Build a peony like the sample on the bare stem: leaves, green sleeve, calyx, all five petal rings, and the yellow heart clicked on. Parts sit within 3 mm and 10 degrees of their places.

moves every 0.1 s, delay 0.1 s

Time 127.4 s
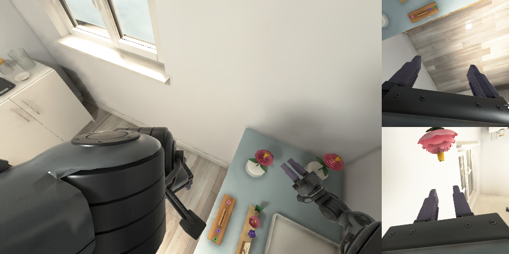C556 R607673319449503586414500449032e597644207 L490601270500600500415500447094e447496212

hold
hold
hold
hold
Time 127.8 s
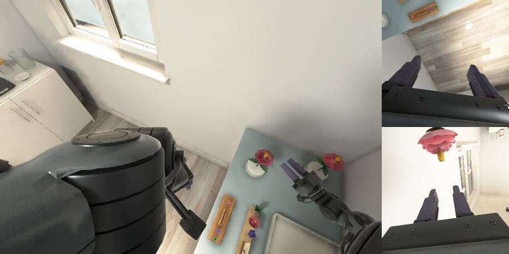C556 R607673319449503586414500449032e597644207 L490601270500600500415500447094e447496212

hold
hold
hold
hold
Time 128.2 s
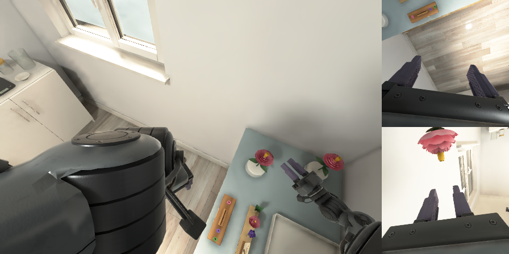C556 R607673319449503586414500449032e597644207 L490601270500600500415500447094e447496212

done
